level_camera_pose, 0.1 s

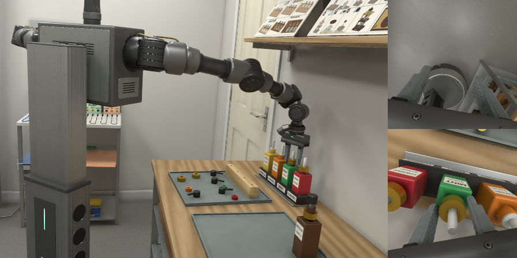R 452 447 1483, 0 100 0, -65 0 76, 46. L -625 364 1936, 0 100 0, 96 0 28, 68. Base. Camera 598, 2 22 97, 100 -7 0
R613612621500600500435500576046 L344591734500600500596500528068 B500500500

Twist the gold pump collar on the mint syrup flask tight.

R613612621500600500406500533046 L344591734500600500596500529068
